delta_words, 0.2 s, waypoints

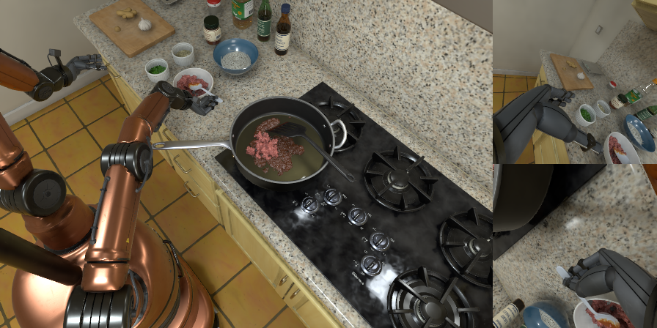R -114 886 761, 70 14 70, 5 97 -25, 0, tips 14 34 104, 18 43 105, 4 43 105, -11 43 100. L -472 751 798, 87 30 39, 48 -31 -82, 81, tips 13 10 103, 18 -89 104, 3 -89 105, -11 -90 102. Camera 962, -1 87 49, 100 1 0

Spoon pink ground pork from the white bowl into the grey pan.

R right 0 tipaway 0t500501500i498499500m500499500r501498499 L right 0
